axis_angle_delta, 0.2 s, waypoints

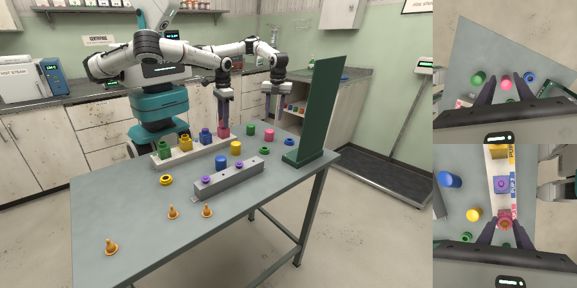R 357 150 110, 0 0 -100, -94 35 0, 46. L 474 376 107, 0 0 -100, 91 42 0, 50. Base. Camera 1004 -437 485, -67 56 -49, 65 76 -3

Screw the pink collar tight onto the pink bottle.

right position: 0.0 0.0 -0.1; rotation: 0.00 -0.01 -1.00 50.7; gripper: 3.6
left position: 0.0 0.0 0.0; rotation: 0.43 -0.75 -0.50 0.2
base: -0.1 0.0 0.0
